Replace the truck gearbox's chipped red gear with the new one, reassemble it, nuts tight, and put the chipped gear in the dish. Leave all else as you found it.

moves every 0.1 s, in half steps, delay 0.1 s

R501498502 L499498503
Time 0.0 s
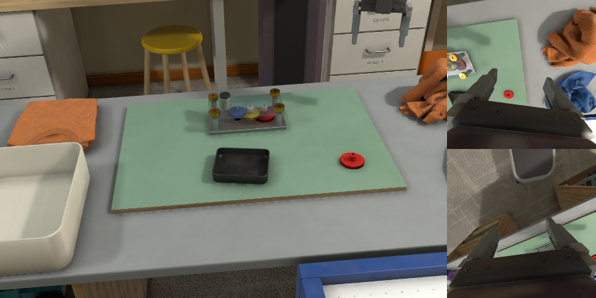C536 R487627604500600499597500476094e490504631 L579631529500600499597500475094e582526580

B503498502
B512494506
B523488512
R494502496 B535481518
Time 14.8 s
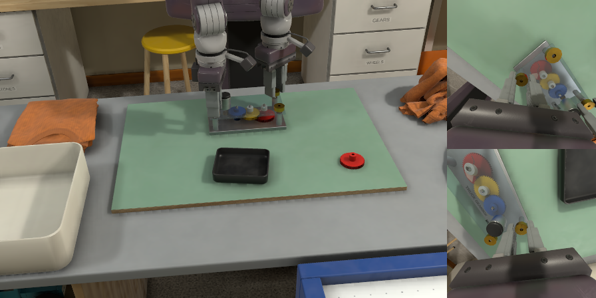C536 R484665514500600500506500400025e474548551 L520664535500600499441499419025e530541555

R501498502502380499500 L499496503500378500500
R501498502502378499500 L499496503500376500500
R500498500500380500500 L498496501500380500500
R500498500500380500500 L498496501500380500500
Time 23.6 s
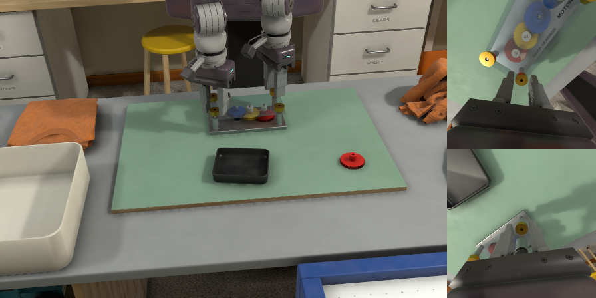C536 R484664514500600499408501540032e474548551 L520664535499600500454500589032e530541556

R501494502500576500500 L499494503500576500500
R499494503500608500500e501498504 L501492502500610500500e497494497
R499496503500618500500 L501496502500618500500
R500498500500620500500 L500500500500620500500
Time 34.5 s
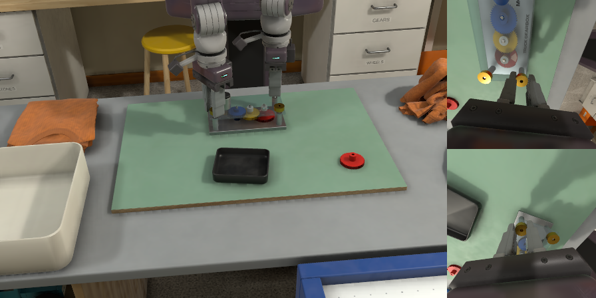C536 R483664514500600500425500566023e474549552 L520664535499600500484500599023e530541556

R501494502500380500500 L501494502500380500500
R501496502500408500500 L501496502500406500500
R501498502500456500500 L501498502500454500500
R499498503
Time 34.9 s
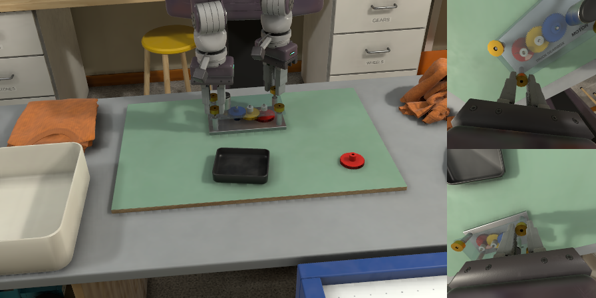C536 R484664514500600499400500499023e474548552 L520663535499600499421500562023e531540556

R499498503500498500500
hold
R501498502
R501492502 L501490502
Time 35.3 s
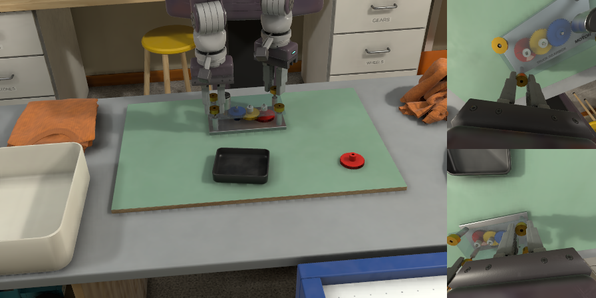C536 R483664514500600499400500496023e474548552 L520663535499600499420500560023e531540556

R501480502500502500500 L501478502500502500500
R497472503500526500500 L503472501500526500500
R491472503500568500500 L508472499499568498500
R484484504500598500500 L516484498499598498500
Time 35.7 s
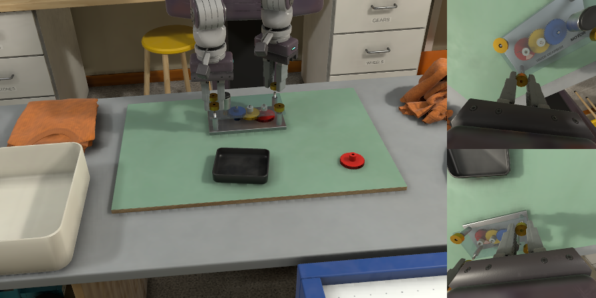C536 R483660514500600499401500511023e473545554 L521659535499600499430500571023e532537559

R475500503500608500500 L524500495500608500500
R472516504501608502500 L530514493500608500500
R470524505501608502500 L531524493500608500500
R472526504500608500500 L530528493500608500500
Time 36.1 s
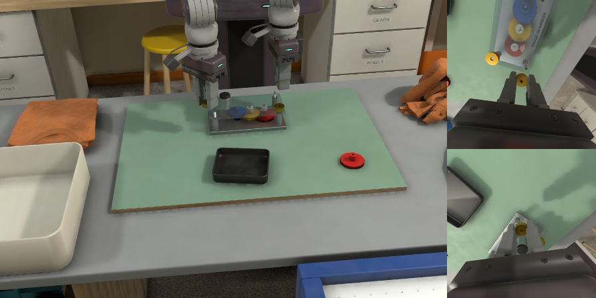C536 R478661514500600500439500579023e470546553 L526660533499600499502501600023e536538556

R472526506500608500500 L528528494500608500500
R474528505501608502500 L525528497498608501500
R478530504501608502500 L523530498498610501500
R484530502498608501500 L518530498499610498500
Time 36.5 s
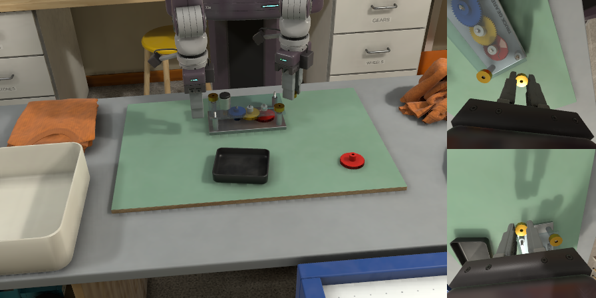C536 R472667515500600500514500599023e467550550 L532667532499600500573501568023e539544551

R488530502498610501500 L514530497499610498500
R491528503500610500500 L508528499500610500500
R494524502500610500500 L504524500498608501500
R498520501500592500500 L503522501498592501500
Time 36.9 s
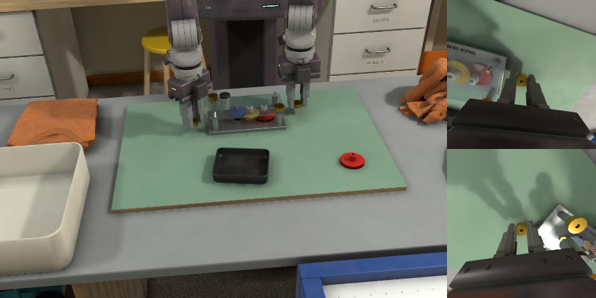C536 R469674515500600500582500557023e466555547 L534673531500600500600500493023e539549547

R501518502500560500500 L501520502500562500500
R501512502500534500500 L501514502500534500500
hold
R501500502498502501500
